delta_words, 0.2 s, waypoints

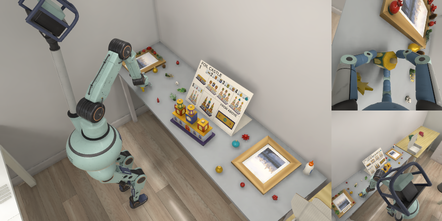R -310 1438 1553, 2 72 69, 87 -35 34, 50, tips 0 -34 146, 28 16 146, -28 16 146. Base. Camera 1474, -8 75 65, 99 10 0

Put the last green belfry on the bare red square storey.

R right 1 up 1 away 3 cw 1 open 4t500499501i502501501m497502501 B500500500
